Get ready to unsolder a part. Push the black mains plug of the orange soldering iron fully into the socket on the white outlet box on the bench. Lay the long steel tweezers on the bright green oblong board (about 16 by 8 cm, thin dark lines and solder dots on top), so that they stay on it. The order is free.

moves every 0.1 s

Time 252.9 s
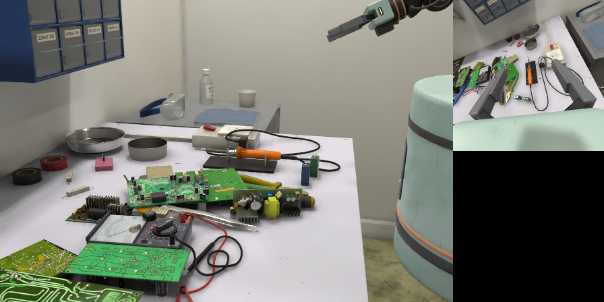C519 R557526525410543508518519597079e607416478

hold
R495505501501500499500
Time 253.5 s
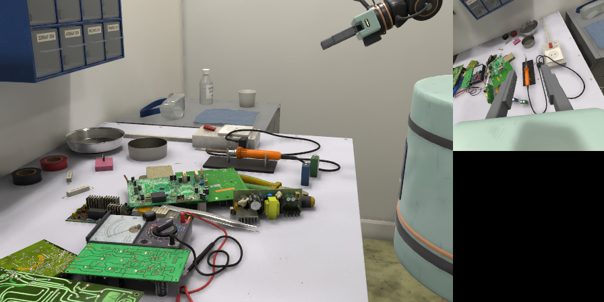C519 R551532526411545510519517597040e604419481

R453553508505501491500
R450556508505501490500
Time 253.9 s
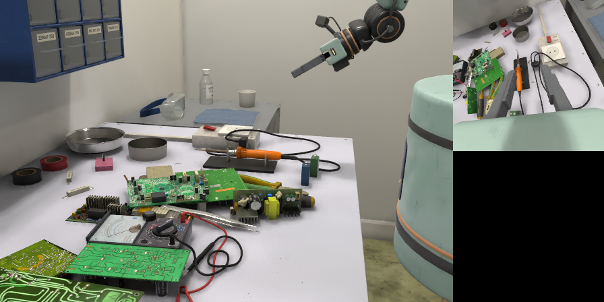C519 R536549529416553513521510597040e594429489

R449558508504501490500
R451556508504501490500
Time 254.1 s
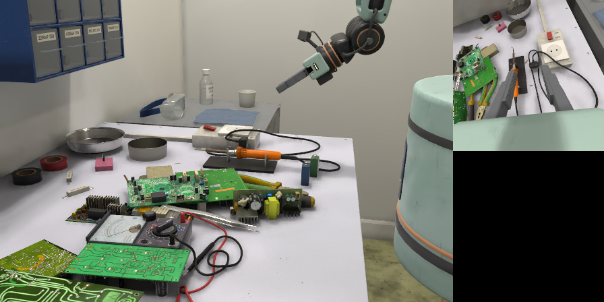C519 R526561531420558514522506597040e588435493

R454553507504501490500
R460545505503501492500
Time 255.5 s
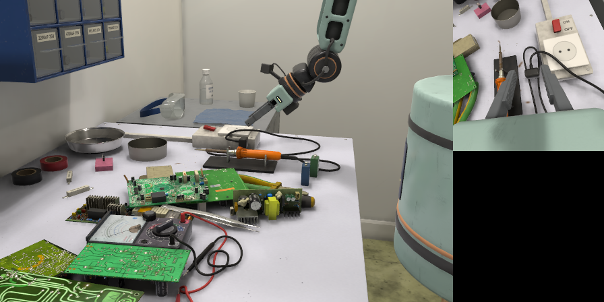C519 R510581533426565517523500597040e571452498

R486536503
R488534503
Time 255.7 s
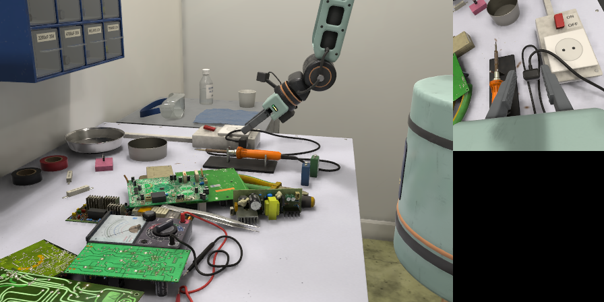C519 R508587534426565517523500597040e569457499

R491529502
R494522501
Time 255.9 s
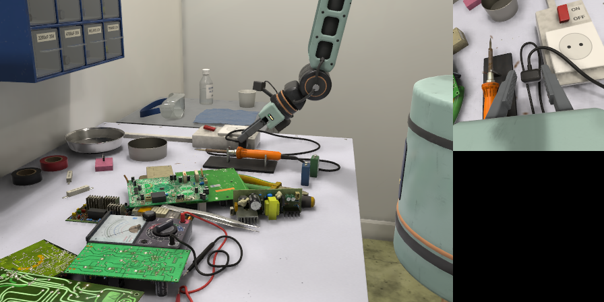C519 R506592534426565517523500597041e568462500

R497515501
R498508500
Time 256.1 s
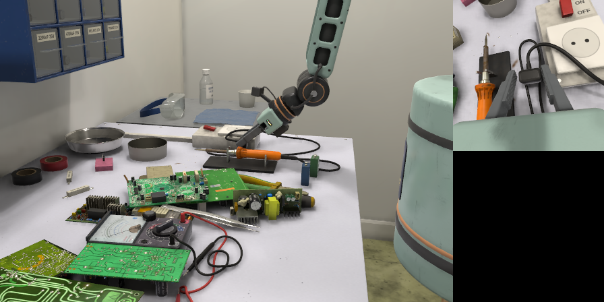C519 R505594534426565517523500597040e567465501

hold
R500500500500500500460
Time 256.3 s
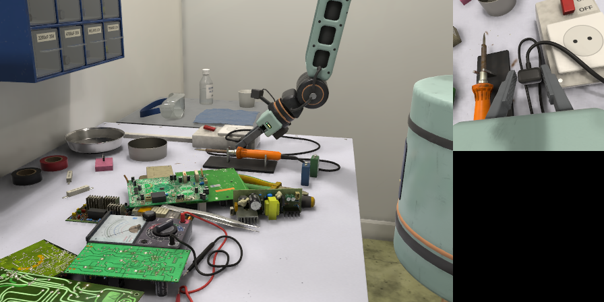C519 R505596534426565517523500597040e567466501

R500500500
hold
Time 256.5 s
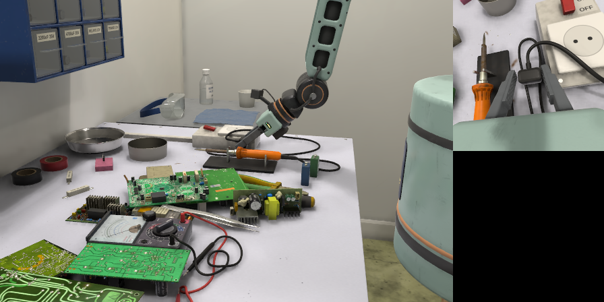C519 R505596534426565517523500597040e567466501

hold
hold
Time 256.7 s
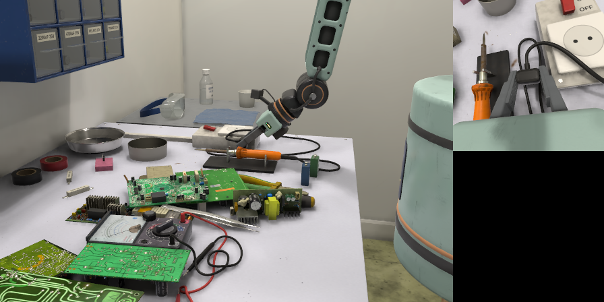C519 R505596534426565517523500597033e567466501

hold
R500490500
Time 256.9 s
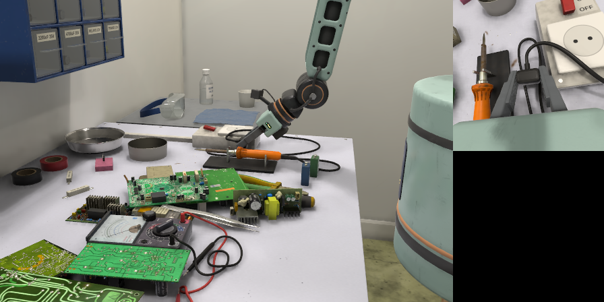C519 R505596534426565517523500597032e567466501

R500479500
R500464500500499499500
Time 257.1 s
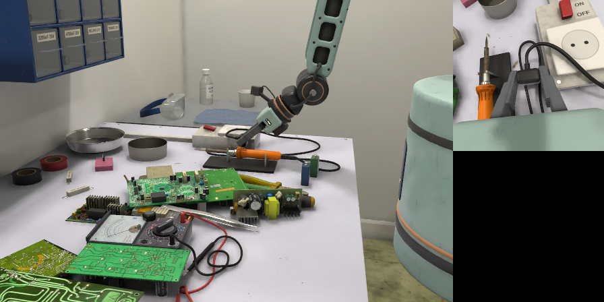C519 R505592535426565517523500597032e567464501

R500455502
R498452513
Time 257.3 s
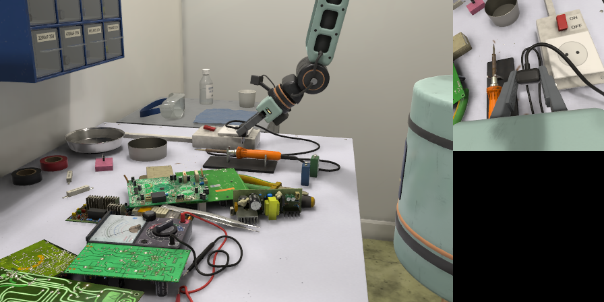C519 R505585535427566517522500597032e568458499

R495455527500499499500
R492467542500498499500
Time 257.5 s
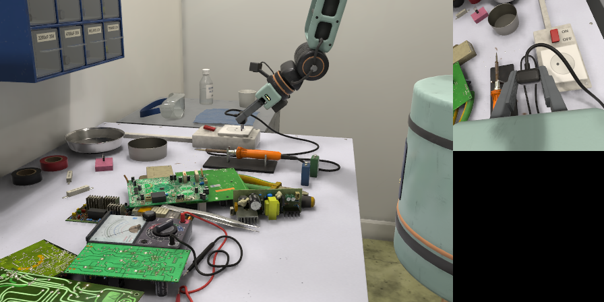C519 R504580537427566517522500598032e569453497

R490482551
R491497549500499498500
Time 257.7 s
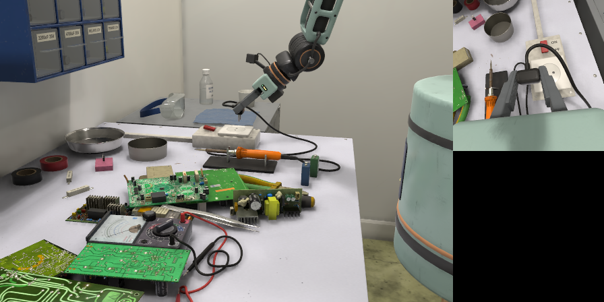C519 R502575547427567515520500598032e570452497

R492508542
R495513528501500499500
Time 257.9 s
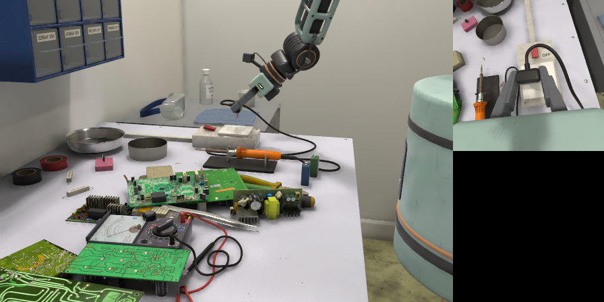C519 R501577554428568515520500598032e569456498

R498515515
R500511506
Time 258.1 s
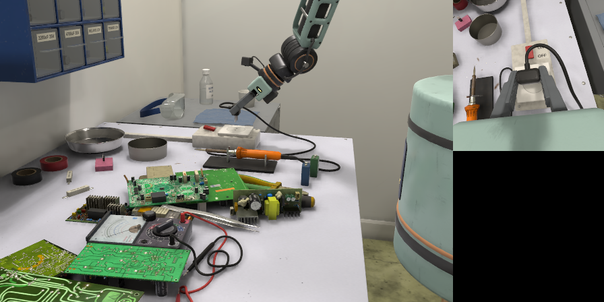C519 R501579556428568515520499598032e568460500

R500506502
hold
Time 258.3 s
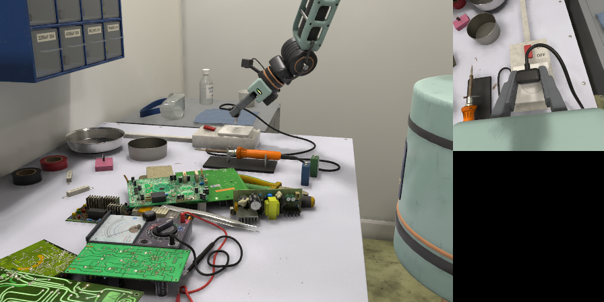C519 R501580556428567516520499598032e568461500

hold
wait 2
R500501500
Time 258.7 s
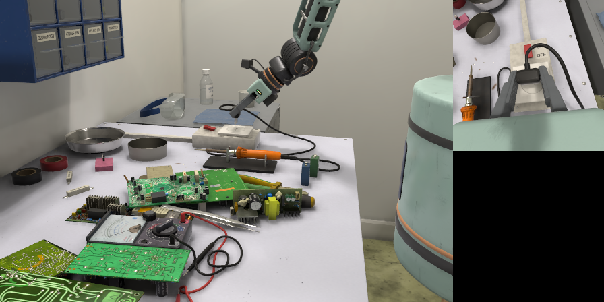C519 R500581556428568516520499598032e568461500

R500503500500500499500
R501505500
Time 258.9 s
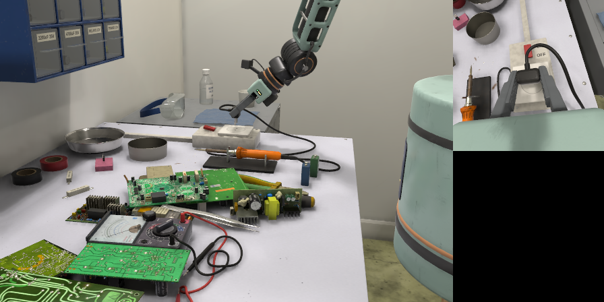C519 R500581556428568516520499598032e568462500

R501507500
R501507500500499499500
